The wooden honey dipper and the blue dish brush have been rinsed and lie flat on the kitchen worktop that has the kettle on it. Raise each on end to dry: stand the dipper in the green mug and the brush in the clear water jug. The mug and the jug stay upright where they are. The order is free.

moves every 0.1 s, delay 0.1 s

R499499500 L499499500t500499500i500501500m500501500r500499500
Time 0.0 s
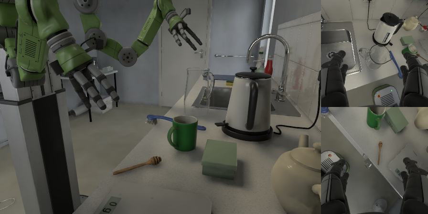C518 R460540384546589503552476418126t518426647i518574647m482574647r482426647e387527427 L532506510550571451444483419126t518574647i518426647m482426647r482574647e455523534

L497501499t500494500i500506500m500506500r500494500
L495503496501500501500t500488500i500512500m500512500r500488500
L490508492501499502500t500489500i500512500m500512500r500488500
L486512487502498503500t500491500i500511500m500511500r500489500
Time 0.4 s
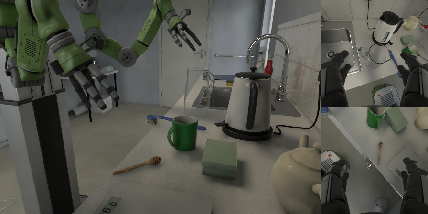C518 R460539384546589503552476418126t518426647i518574647m482574647r482426647e387527427 L531508509550572451444483419114t518565647i518435647m482435647r482565647e454523533

R498500500 L481517482503498504500t500494500i500511500m500511500r500489500
L476521477503498505500t500495500i500511500m500511500r500489500
L474525475504497506500t500495500i500511500m500511500r500489500
L473526474504497506500t500493500i500511500m500511500r500489500e473509487
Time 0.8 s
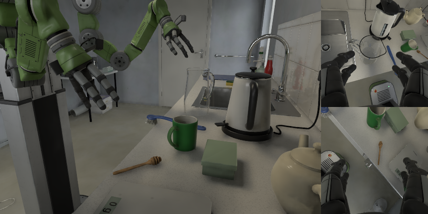C518 R460540384546589503552476418126t518426647i518574647m482574647r482426647e387527427 L523516500546577456449483416092t518556647i518448647m482448647r482551647e447527528

L472526473504497506500t500492500i500504500m500504500r500496500e474508489
L472526473504497506500t500491500i500505500m500505500r500495500e476508490
L473527474504497506500t500491500e478508492
L473527474504497507500t500498500i500509499m500509499r500491499e480508494
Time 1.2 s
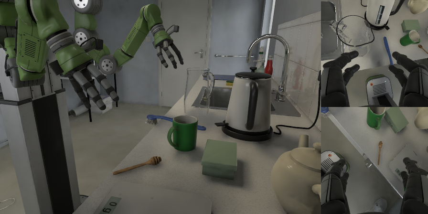C518 R460540383546589503552476418126t518426647i518574647m482574647r482426647e387527427 L511528488541584463454484412074t518546647i518456647m482456647r482544647e435532523

L473527473504497507500t500486499i500527495m500527495r500473495e482507495
L473527473504497506500t500499500i500499500m500499500r500501500
L473526474504497506500
L472526474504497506500t500505500
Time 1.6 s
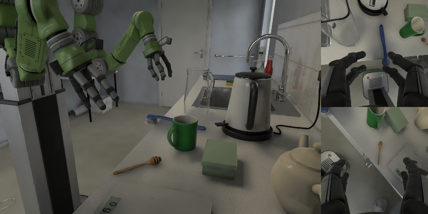C518 R460540383546589503552476418126t518426647i518574647m482574647r482426647e387527427 L500541476535589471460486409055t518539647i518468646m482468646r482532646e427535520

L475528475504497505500
L479528477504497505500
L484526481503497504500
L488522485502498503500
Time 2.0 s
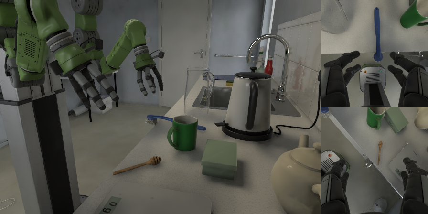C518 R460540383546589503552476418126t518426647i518574647m482574647r482426647e387527427 L490553465529593479466489407068t518542647i518458647m482458647r482542647e423537519

L493517490501499502500
L497512495
L499507499
hold
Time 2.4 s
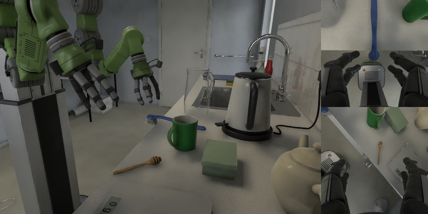C518 R460540383546589503552476418126t518426647i518574647m482574647r482426647e387527427 L488560461527595481468490406068t518542647i518458647m482458647r482542647e422538518

hold
hold
L499500501500500501500
Lt500499500i500501500m500501500r500499500
L501503500t500495500i500505500m500505500r500495500
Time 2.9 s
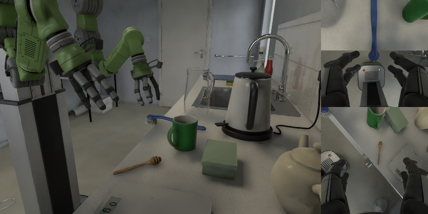C518 R460540383546589503552476418126t518426647i518574647m482574647r482426647e387527427 L488560461526595481468490406068t518542647i518458647m482458647r482542647e422539518

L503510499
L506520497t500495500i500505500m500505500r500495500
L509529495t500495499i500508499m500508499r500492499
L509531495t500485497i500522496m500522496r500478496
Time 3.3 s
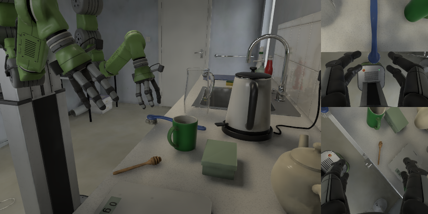C518 R460540383546589503552476418126t518426647i518574647m482574647r482426647e387527427 L490565460526595481468490406059t518537647i518463647m482463647r482537647e422539518

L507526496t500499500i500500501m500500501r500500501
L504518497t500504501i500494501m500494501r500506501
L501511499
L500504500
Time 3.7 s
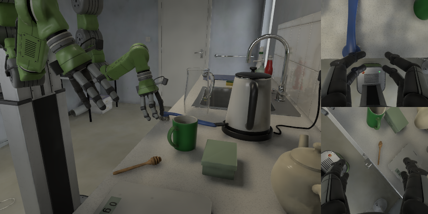C518 R460540383546589503552476418126t518426647i518574647m482574647r482426647e387527427 L493577458525595481468490406047t518532646i518469647m482469647r482531647e422541518

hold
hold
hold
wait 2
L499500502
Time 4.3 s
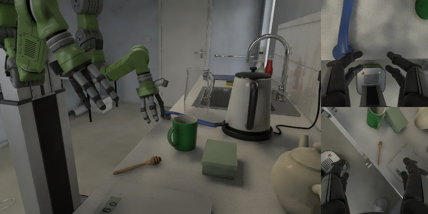C518 R460540383546589504552476418126t518426647i518574647m482574647r482426647e387527427 L493578458526595481468490406055t518535647i518465647m482465647r482535647e422541519

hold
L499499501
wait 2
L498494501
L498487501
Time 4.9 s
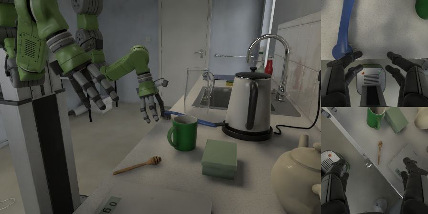C518 R460540383546589503552476418126t518426647i518574647m482574647r482426647e387527427 L493578458526595481468490406055t518535647i518465647m482465647r482535647e421541519

L499477502
L500470505500501500500
L505471513502502500500
L512475521503504499500
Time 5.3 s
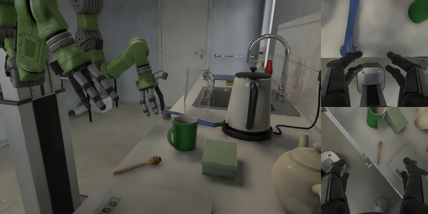C518 R460540383546589504552476418126t518426647i518574647m482574647r482426647e387527427 L493569459526595480467489406055t518535647i518465647m482465647r482535647e423540518

L518482528503505498500
L519489531504506498500
L515494525503505499500
L509496516502503499500
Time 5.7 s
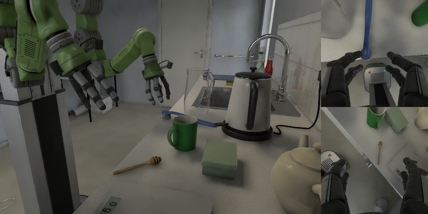C518 R460540383546589504552476418126t518426647i518574647m482574647r482426647e387527427 L500561470527595483460494408055t518535647i518465647m482465647r482535647e426538518

L504498508
hold
hold
hold
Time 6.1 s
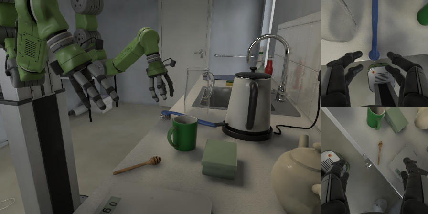C518 R460540383546589503552476418126t518426647i518574647m482574647r482426647e387527427 L502560474527595484458496409055t518535647i518465647m482465647r482535647e427537519

L501504499
L503511498
L506519497
L508524496500500499500
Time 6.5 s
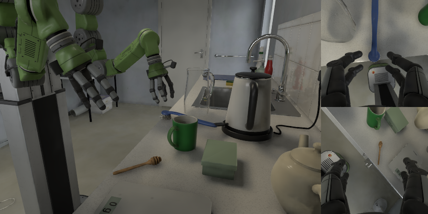C518 R460540383546589503552476418126t518426647i518574647m482574647r482426647e387527427 L503563474527595484458496409055t518535647i518465647m482465647r482535647e427538519

L508525496
L507524496
L505519497
L503514499
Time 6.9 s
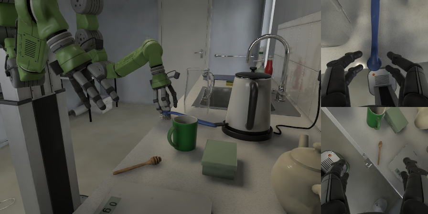C518 R460540383546589503552476418126t518426647i518574647m482574647r482426647e387527427 L507574472527595484458497409055t518535647i518465647m482465647r482535647e427539518

L501509500
L501504500
L500501500
hold
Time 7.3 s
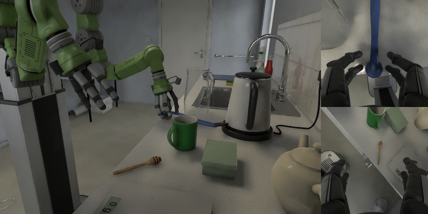C518 R460540383546589503552476418126t518426647i518574647m482574647r482426647e387527427 L508578471527595484458497409055t518535647i518465647m482465647r482535647e427540518

hold
Lm500512501r500488501
Lm500509502r500491502
Lm500510502r500490502
Lm500511501r500489501
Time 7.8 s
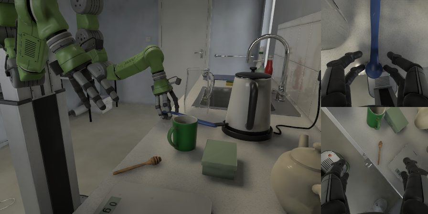C518 R460540383546589503552476418126t518426647i518574647m482574647r482426647e387527427 L508578471527595484458497409055t518535647i518465647m482471648r482529648e427540518

Lm500512500r500488500
Lm500513499r500487499
Lm500514498r500485498
hold
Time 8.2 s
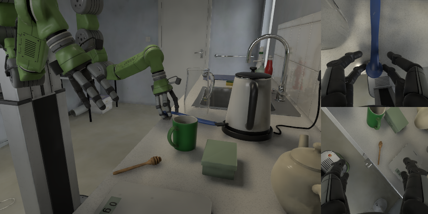C518 R460540383546589503552476418126t518426647i518574647m482574647r482426647e387527427 L508578471527595484458497409055t518535647i518465647m482474650r482526650e427540518

hold
L500497500m500514497
L500493500500500499500
L501486500499500497500
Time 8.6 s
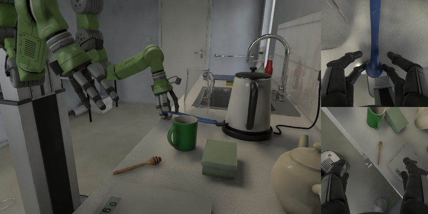C518 R460540383546589503552476418126t518426647i518574647m482574647r482426647e387527427 L508578471527595484458497409055t518535647i518465647m482474651r482526651e427540518

L502478499498500496500
L504471497498500496500
L506465495498499495500
L510460493497499494500
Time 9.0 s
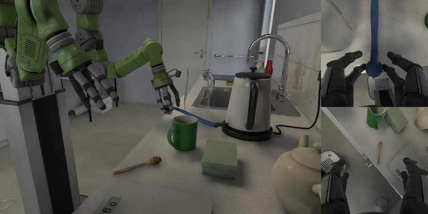C518 R460540383546589503552476418126t518426647i518574647m482574647r482426647e387527427 L510569470532593482458497409055t518535647i518465647m482474651r482526651e428539518

L514458491497499493500
L518458489497498493500
L522458487496498492500
L526459486496498492500
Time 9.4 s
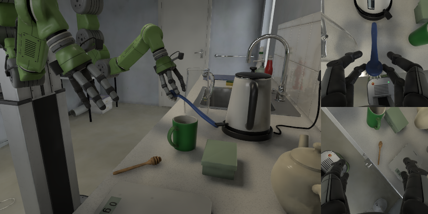C518 R460540383546589503552476418126t518426647i518574647m482574647r482426647e387527427 L516551466542589479460498409055t518535647i518465647m482475651r482525651e434535514

L528461485497498492500
L526462488497498492500
L523461491497498492500
L517458496497498492500
